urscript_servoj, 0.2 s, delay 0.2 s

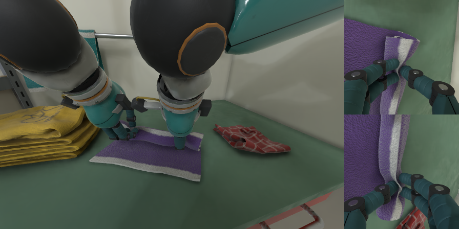R joints 94 33 -92 117 45 -88 116, 454 -22 914, 63 -7 -78, 77 -8 63, 0, tips 0 -13 145, 12 4 148, -12 4 147. L joints 110 51 -116 126 39 -58 -66, 476 110 916, 62 -9 -78, 78 -10 62, 0, tips 0 7 146, 12 -11 146, -12 -10 146. Torso joints 483. Base. Head 0 24. Camera 201 0 1073, 91 0 -41, 0 -100 0
servoj([1.6458, 0.5805, -1.6047, 2.0430, 0.7937, -1.5422, 2.0286]) # right
rq_move(255) # right
set_thumb([0.000, -0.013, 0.145]) # right
set_index([0.012, 0.004, 0.148]) # right
set_middle([-0.012, 0.004, 0.147]) # right
servoj([1.9128, 0.8954, -2.0306, 2.1917, 0.6766, -1.0071, -1.1600]) # left
rq_move(254) # left
set_thumb([0.000, 0.007, 0.146]) # left
set_index([0.012, -0.011, 0.146]) # left
set_middle([-0.012, -0.010, 0.146]) # left
set_torso([0.483])
set_base([0.000, 0.000, 0.0000])
set_head([-0.0015, 0.4183])

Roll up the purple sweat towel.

servoj([1.6259, 0.5351, -1.6518, 2.0997, 0.6858, -1.6299, 2.1271]) # right
set_thumb([0.000, -0.003, 0.141]) # right
set_index([0.012, -0.007, 0.142]) # right
set_middle([-0.012, -0.004, 0.143]) # right
servoj([1.8457, 0.8833, -2.0368, 2.2753, 0.4907, -1.1436, -1.0312]) # left
rq_move(255) # left
set_thumb([0.000, -0.006, 0.140]) # left
set_index([0.012, -0.003, 0.143]) # left
set_middle([-0.012, -0.001, 0.143]) # left
set_base([0.000, 0.000, 0.0001])
